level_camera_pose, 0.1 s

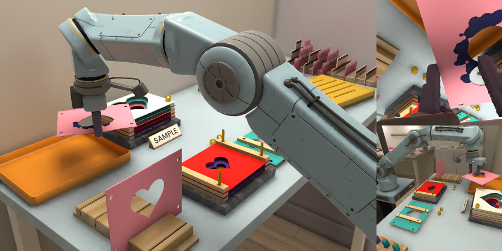R -190 356 749, -2 100 7, -26 -7 96, 41. Base. Camera 1264, -1 42 91, 100 2 0
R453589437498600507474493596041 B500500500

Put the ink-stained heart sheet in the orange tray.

R449589437497600507458493591032
